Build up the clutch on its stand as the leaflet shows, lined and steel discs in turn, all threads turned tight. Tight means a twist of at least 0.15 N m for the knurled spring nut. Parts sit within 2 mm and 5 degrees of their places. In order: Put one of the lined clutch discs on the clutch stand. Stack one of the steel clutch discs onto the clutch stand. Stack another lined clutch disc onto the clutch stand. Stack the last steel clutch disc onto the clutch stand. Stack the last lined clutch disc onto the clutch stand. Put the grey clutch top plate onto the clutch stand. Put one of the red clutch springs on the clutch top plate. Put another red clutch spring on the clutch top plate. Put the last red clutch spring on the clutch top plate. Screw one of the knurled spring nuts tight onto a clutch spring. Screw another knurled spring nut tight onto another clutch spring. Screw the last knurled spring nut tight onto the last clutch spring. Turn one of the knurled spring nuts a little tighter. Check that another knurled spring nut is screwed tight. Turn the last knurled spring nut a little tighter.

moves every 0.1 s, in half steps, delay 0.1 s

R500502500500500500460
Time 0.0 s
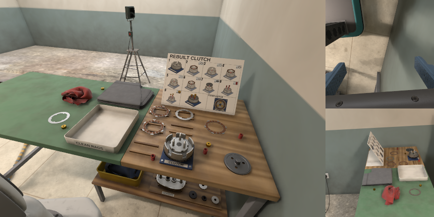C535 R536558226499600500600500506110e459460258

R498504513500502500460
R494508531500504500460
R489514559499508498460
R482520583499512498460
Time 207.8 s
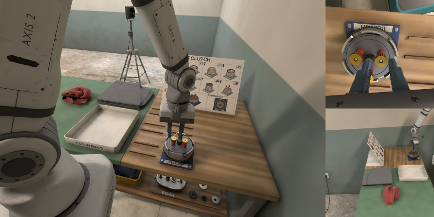C535 R511602352500600500400500499028e468467323

R523502524500406500500
R522506522500408500500
R517512518500408500500
R511520512500410500500
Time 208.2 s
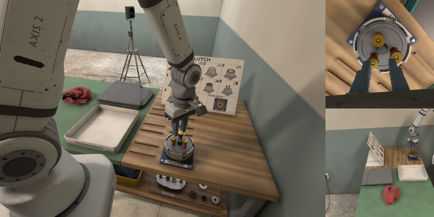C535 R515602357500600500424500435028e471468326

R507526508499416498500
R504526503499426498500
R500516500500454500500
hold
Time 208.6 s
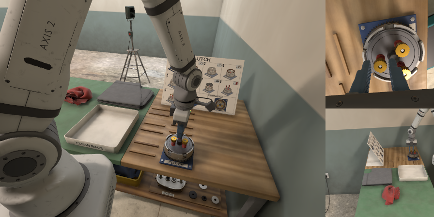C535 R517606359500600500475500403028e475471329

R499502498
hold
R500502500500500500472
hold
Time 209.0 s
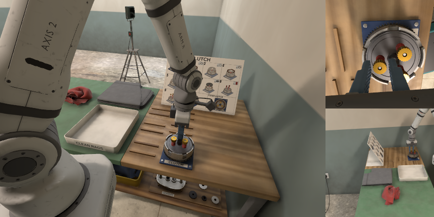C535 R517607358500600500482500402028e475471329

hold
hold
hold
hold
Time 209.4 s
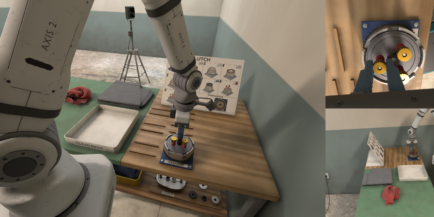C535 R517607358500600500483500402019e475471329

R500502500500508500500
R500502500500546500500
R500502500500588500500
R500502500500610500500
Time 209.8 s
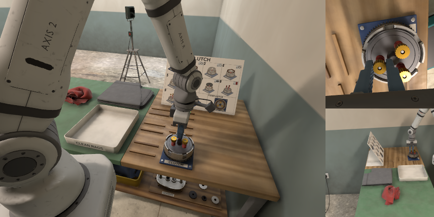C535 R517607358500600500462500408019e475471329

R500502500503614501500
R500502500502614499500
R500502500500608500500
R500502500500588500500
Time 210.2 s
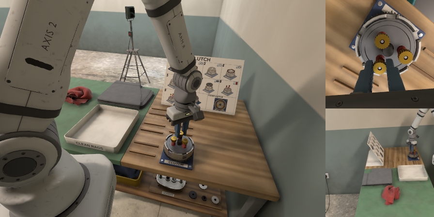C535 R517607358500600500406500465020e475471329

R500502500500564500500
R500502500500552500500
R500502500500548500500
R500502500500548500500
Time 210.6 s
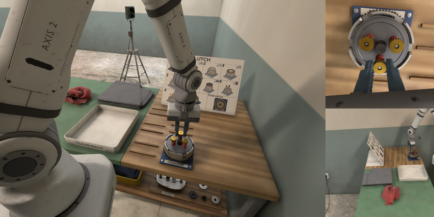C535 R517607359500600500401500511020e475471329

R499502498502548499500
R499502498502550499500
R499502498500546500500
R498502501500528500500
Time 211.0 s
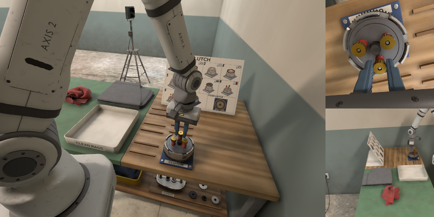C535 R517607358500600500410500544020e475471329

R499502503500510500500
hold
hold
R500502500500518500500
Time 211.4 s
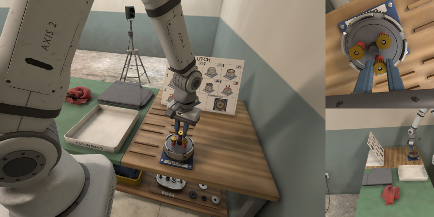C535 R517607358500600500414500551020e475471329

R500502500501532502500
R500502500500524500500
R500502500500510500500
hold
